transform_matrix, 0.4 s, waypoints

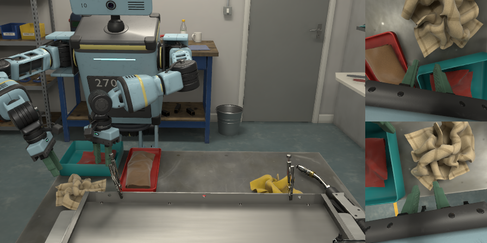R 580 -120 65, -4 38 -92, 100 10 -1, 29. L 533 24 77, 4 -1 -100, -43 -90 -1, 33. Base. Camera 1644 324 659, -93 -3 -36, -3 100 1
right matrix: -0.087 0.995 -0.042 0.580 0.920 0.097 0.380 -0.120 0.382 -0.005 -0.924 0.065; gripper: 0.029
left matrix: 0.900 -0.434 0.038 0.533 -0.434 -0.901 -0.009 0.024 0.038 -0.008 -0.999 0.077; gripper: 0.033
base: 0.000 0.000 0.000

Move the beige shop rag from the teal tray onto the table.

right matrix: -0.008 1.000 -0.004 0.581 0.923 0.009 0.385 -0.122 0.385 0.000 -0.923 0.053
left matrix: 0.883 -0.469 0.002 0.551 -0.469 -0.883 0.002 0.019 0.001 -0.003 -1.000 0.065
